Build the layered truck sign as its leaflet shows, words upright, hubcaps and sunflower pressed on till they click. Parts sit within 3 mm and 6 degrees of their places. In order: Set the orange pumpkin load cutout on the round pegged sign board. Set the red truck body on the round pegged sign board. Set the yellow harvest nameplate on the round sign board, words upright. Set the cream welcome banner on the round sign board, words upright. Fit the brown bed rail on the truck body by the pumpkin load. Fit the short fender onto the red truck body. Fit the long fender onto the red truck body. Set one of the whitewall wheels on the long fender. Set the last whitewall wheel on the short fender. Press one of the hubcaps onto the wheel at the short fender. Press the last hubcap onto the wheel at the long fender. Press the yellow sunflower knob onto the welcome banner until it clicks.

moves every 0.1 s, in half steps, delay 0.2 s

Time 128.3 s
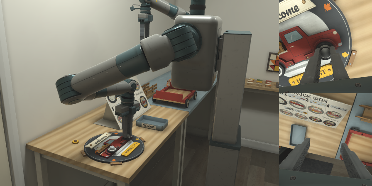C517 R509542661500600500535500594075e582506691 L487650549500600500565500576022e438569482

hold
hold
hold
L504510498500500500500
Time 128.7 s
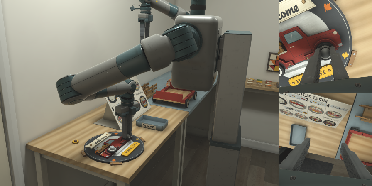C517 R509543661500600500535500594075e582506691 L487651549500600500565500576022e438569481

hold
hold
hold
L504504498
L504498498
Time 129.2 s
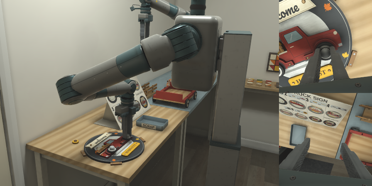C517 R509543661500600500535500594075e582506691 L487651549500600500565500576022e438569482

L504496498
hold
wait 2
L501496497500500500526
hold
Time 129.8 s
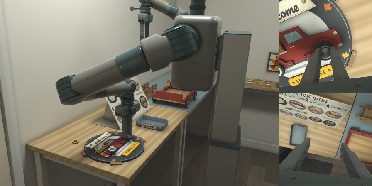C517 R509543661500600500535500594075e582506691 L487651549500600500565500576022e438569482

hold
hold
L501492497
L501478497
L490468498e487472500
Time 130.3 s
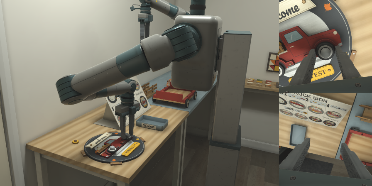C517 R509542661500600500535500594075e582506691 L487650549500600500565500576048e438569482

L470462497
L441466497
L411474493
L384482493
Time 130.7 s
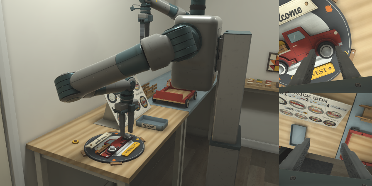C517 R509543661500600500535500594075e582506691 L486646549500600500565500576048e436566481

L368490491
L360496493e484454448
L357498492e488458455
L355498493e489462463
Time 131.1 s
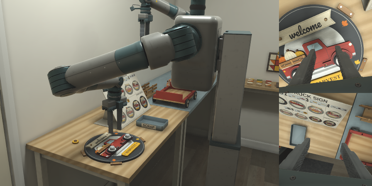C517 R509542661500600500535500594075e582506691 L469643548500600499565500576048e433558473

L356498490e493470470
L359500491e495478480
L366504492e497486493
L383512491e499496498
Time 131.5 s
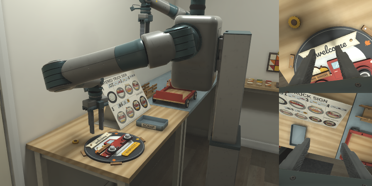C517 R509543661500600500535500594075e582506691 L445643547501600499565500576048e431552467

L406520493e501506506
L436522495e502508508
L465516496
hold
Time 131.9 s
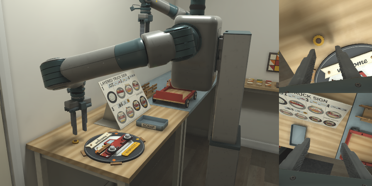C517 R509543661500600500535500594075e582506691 L425645546501600500565500576048e431550466

hold
hold
hold
L501516497
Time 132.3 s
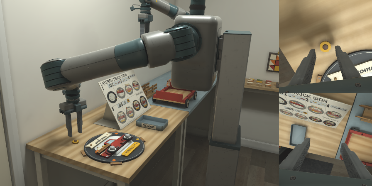C517 R509542661500600500535500594075e582506691 L421647546500600500565500576048e431551466

L499534498503500501500
L501548497
L501550497
L502542499
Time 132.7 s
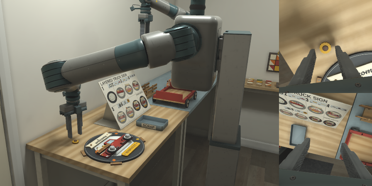C517 R509543661500600500535500594075e582506691 L421651546500600500565500576048e432552466

L502532499
L501518497
L501508497
hold
